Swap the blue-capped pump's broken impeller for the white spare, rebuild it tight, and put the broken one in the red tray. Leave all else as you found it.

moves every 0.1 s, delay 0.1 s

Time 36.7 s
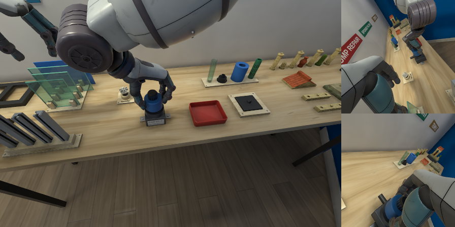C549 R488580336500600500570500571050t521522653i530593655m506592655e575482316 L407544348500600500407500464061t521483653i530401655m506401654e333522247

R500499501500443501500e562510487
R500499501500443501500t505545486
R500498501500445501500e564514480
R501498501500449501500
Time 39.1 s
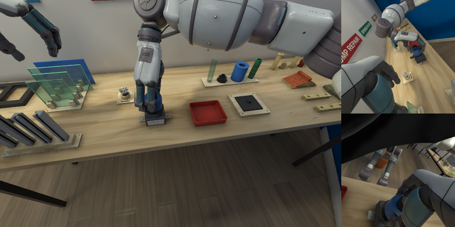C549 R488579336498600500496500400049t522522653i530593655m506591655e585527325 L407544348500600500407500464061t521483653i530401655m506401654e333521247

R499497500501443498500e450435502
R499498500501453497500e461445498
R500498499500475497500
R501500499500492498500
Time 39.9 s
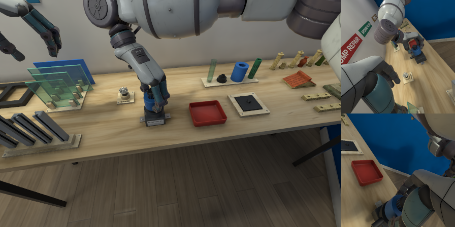C549 R488579336500600500565500424049t522522653i530593655m506591655e570506325 L407544348500600500407500464061t521483653i530401655m506401654e332522247

R499474500e497470492
R501469500500501500500e501478493
R504462500499503500500e505479492
R510461500499507500500e513481491 L502500500
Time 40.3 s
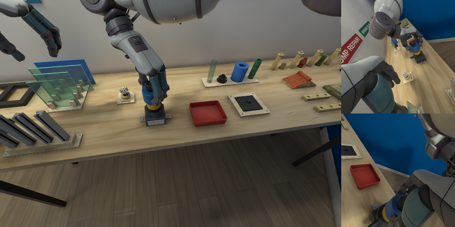C549 R488567336500600500564500423049t522522653i530593655m506591655e570495322 L407544348500600500407500464061t521483653i530401655m506401654e333522247

R521471499499517501500e528489491 L508501499500499500500
R533485498498526502500e546495488 L517503497500498500500e500505504
R545495498496534503500e562502484 L534506495500496500500e502506509
R552498498496539503500e575512479 L548509494500495500500
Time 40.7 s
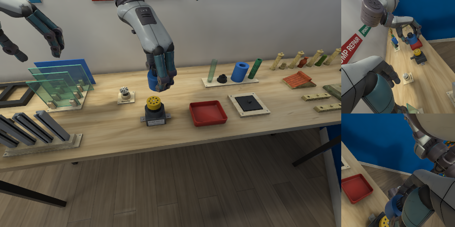C549 R498557336498600499541500409049t522522653i530593655m506591655e587492317 L412545347500600500408500462061t521483653i530401655m506401654e333523249

R554500498496542503500e580515472 L557510492500494500500
R554500497496542504500e580513464 L560510491500493500500
R553499496496542504500e577511457 L561511490501493500500
R553499496496542504500e575510449 L561511490501493500500
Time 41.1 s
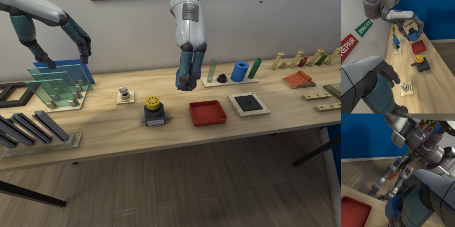C549 R519556334492600497483496402049t522522653i530593655m506591655e619497303 L435549344499600500412499453061t521483653i530401655m506401654e336520257

R554500496495542504500e571511443 L562512490500493499500
R554499496496542504500e567513437 L562511491500492499500
R553500496496542503500e562516433 L562511490500492499500
R553500495496542503500e556518429 L561511490501493499500
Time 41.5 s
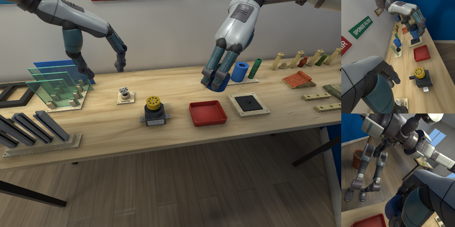C549 R540556333486599498430489429049t522522653i530593655m506591655e646502278 L461554340499600500417499444061t521483653i530401655m506401654e343513271

R552499495497541503500t504544486m500483494e549519427 L560511491501493499500
R550499495497540503500e544532428 L556514491500493500500
R550499496497540504500e538545430 L542524493500495500500
R551499496497541504500e531545429 L525534497
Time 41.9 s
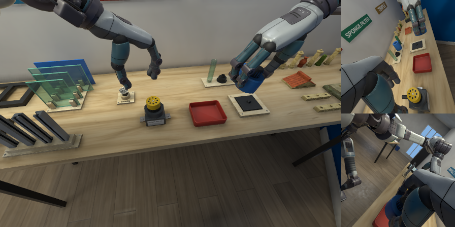C549 R561556331482598502403483481049t522522653i529593655m505590655e665514249 L485559336499600499423499436061t521483653i530401655m506401654e356505288

R549498496497540503500e523537431 L510533499501499499500
R544498495497537502500e516530437 L501524499
R534498496498529502500 L498512499
R523498498499519501500 L499504500
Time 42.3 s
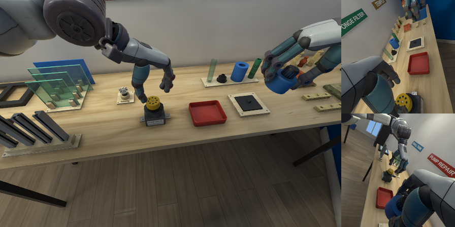C549 R581555330481598508409479535049t522522653i529593655m505590655e673527223 L489571336500600500424500435061t521483653i530401655m506401654e358509291

R512500500500509500500
R504501500500503500500
hold
hold
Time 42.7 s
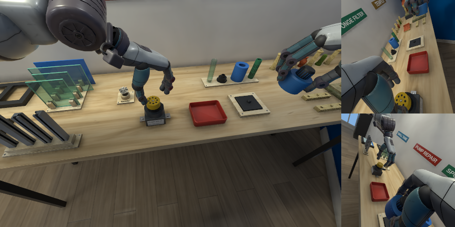C549 R585555329481598510414479546049t522522653i529593655m505590655e673529219 L489571336500600500424500435061t521483653i530401655m506401654e357509291

L497503500t500498500i500501500m500501500
L496507501t500495500i500505500m500505500
L496512501t500495500
L497515500t500495500i500505500m500505500
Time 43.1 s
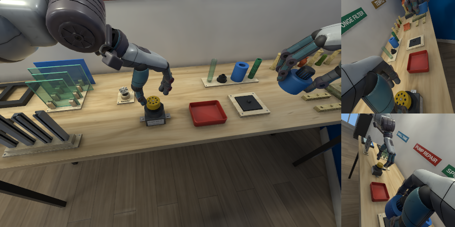C549 R585555329481598510414479546049t522522653i529593655m505590655e673529219 L488573336500600501424500435056t521480653i530404655m506404654e357511291

L498515500t500496500i500505500m500505500
L499511500t500497500i500505500m500505500
L500506500t500497500i500505500m500505500
Lt500496500i500505500m500505500
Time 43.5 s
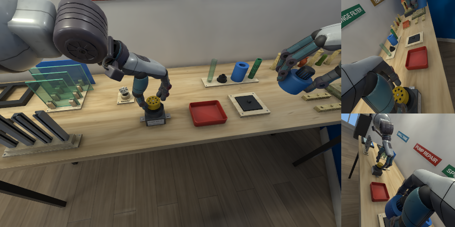C549 R585555329481598510414479546049t522522653i529593655m505590655e673529219 L487579336500600500424500435045t521476653i530410655m506410654e356513291

Lt500496500i500505500m500505500
Lt500501500i500501500m500505500
Lt500495499i500503499m500501499
Lt501488498i500507498m500502499
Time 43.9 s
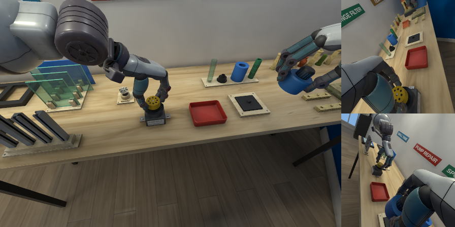C549 R585555329481598510414479546049t522522653i529593655m505590655e673529219 L487579336500600500424500435041t521476653i530414655m506414655e356513291

Lt501481496i500510497m500503498
Lt501483497
L500499500t501483497i500511498m500506499
L500492500m500506499
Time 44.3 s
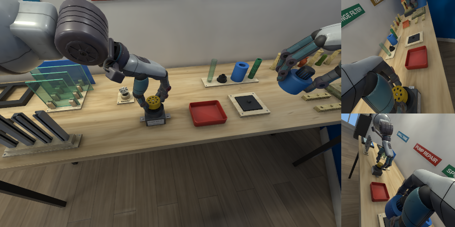C549 R585555329481598510414479546049t522522653i529593655m505590655e673529219 L487579336500600500424500435038t521473653i530414654m506413654e356513291

L499483500
L497474499
L490472498e494490488
L472480496e480499472
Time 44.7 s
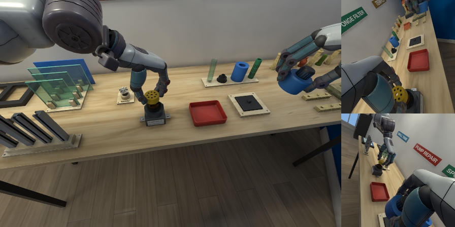C549 R585555329481598510414479546049t522522653i529593655m505590655e673529219 L486570336500600501424500435038t521473653i530415655m506414655e355510288

L453492493e467510455
L443501491
L444506492
L456522493
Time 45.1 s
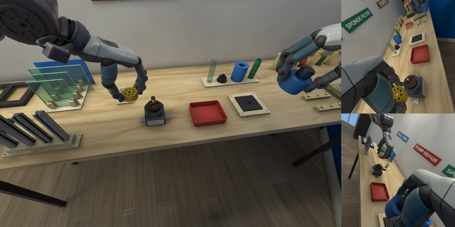C549 R585555329481598510414479546049t522522653i529593655m505590655e673529219 L465569333501600501424501435038t521473653i530415655m506414655e341518268

L470537496
L485547498499500501500
L494549500e498511497
R500500501 L499543500
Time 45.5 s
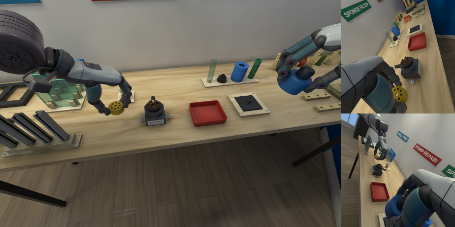C549 R585555329481598510414479546049t522522653i529593655m505590655e673529219 L456586331500600500424500435038t521473653i530415655m506414655e336526260

L500533500
Rt502544486m502483494 L500522499
L500514499
hold
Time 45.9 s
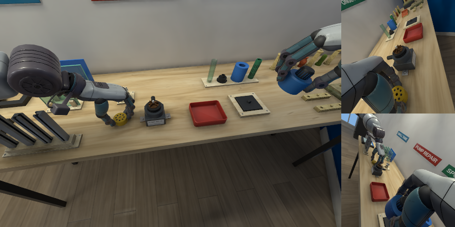C549 R585555329481598510414479546049t521522653i530593655m506591655e673529219 L456597331500600500424500435038t521473653i530415655m506414655e337528261

L501502500
hold
L500500500
Lt502488498i499508498m500504498
Lt501496499i500503499m500502499
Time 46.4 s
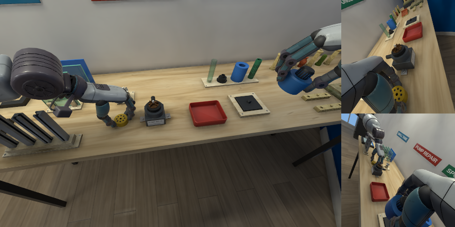C549 R585555329481598510414479546049t521522653i530593655m506591655e673529219 L456597331500600500424500435038t521473653i530415655m506414655e337529261

L500499500t500501500i500499500m500499500
hold
Li500499500m500499500
Lt500501500i500499500m500499500
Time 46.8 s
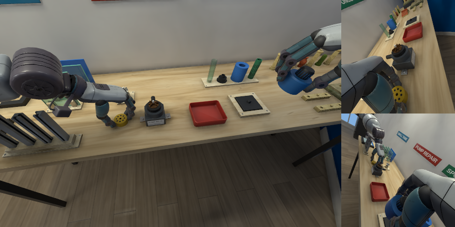C549 R585555329481598510414479546049t521522653i530593655m506591655e673529219 L456597331500600500424500435042t521475653i530413655m506412655e337528261

L500499500t500502500i500497500m500496500
Rt504544486 L500493500t500506500i500493500m500493500
L500485500t500504500
L500472500t500501500m500497500
L501461500e501487498
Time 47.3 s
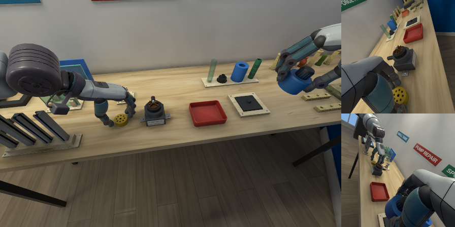C549 R585555329481598510414479546049t521522653i530593655m506591655e673529219 L456593331500600500424500435053t521479653i530406655m506406655e336527260

L504454501
L510453502
L523461504
L535472506
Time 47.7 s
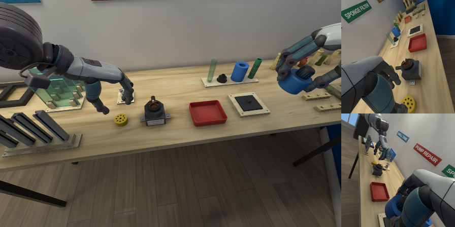C549 R585555329481598510414479546049t521522653i530593655m506591655e673529220 L459574332500600500424500435052t521478653i530406655m506406655e339520264

L545485507e526474544
L549494508e530475546
L548500507e532481545
L543504506e531487540
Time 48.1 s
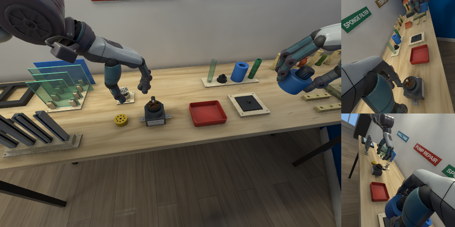C549 R585555329481598510414479546049t521522653i530593655m506591655e673529219 L478568335499600500424499435052t521478653i530406655m506406655e351511283

L527508504
L511512501
L501509500
hold
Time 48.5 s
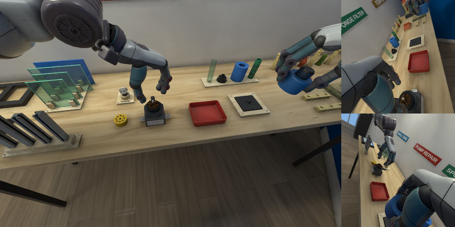C549 R585555329481598510414479546049t521522653i530593655m506591655e673529219 L487572336499600500424499435052t521478653i530405655m506406655e356510290

hold
hold
Rt505545486 L500507500t500497500i500502500m500502500
L500515499t500494500i500505500m500505500
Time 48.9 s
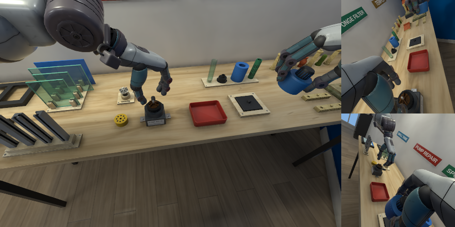C549 R585555329481598510414479546049t521522653i530593655m506591655e673529219 L487572336500600500424500435052t521478653i530406655m506406655e356511290

L500519499m500505500
L500517500t500496500i500505500m500505500
L500511500t500496500i500505500m500505500
Li500505500m500505500
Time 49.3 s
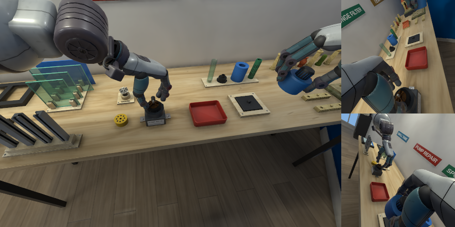C549 R585555329481598510414479546049t522522653i530593655m506591655e673529219 L487579336500600500424500435040t522472653i530411655m506412655e356514291

Lt500496500i500505500m500505500
Lt500496500i500505500m500505500
Lt500496500i500505500m500505500
Lt500496500i500505500m500500499
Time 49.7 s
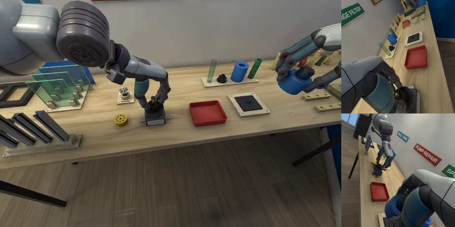C549 R585555329481598510414479546049t522522653i530593655m506591655e673529219 L487580336500600500424500435030t522468653i530418655m506417655e356514291

Lt500501500i500502500m500500499
Lt500494499i500503499m500503499
Lt501489497i499506498m500505499
Lt500492498i499504498m500504499
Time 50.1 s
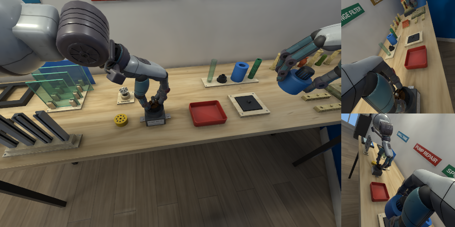C549 R585555329481598510414479546049t522522653i530593655m506591655e673529219 L487580336500600500424500435028t521467653i530420655m506418654e356514291

Lt501493498i500505498
Lt501492498i500506498
L500499500t501490498i500507499
L500492500
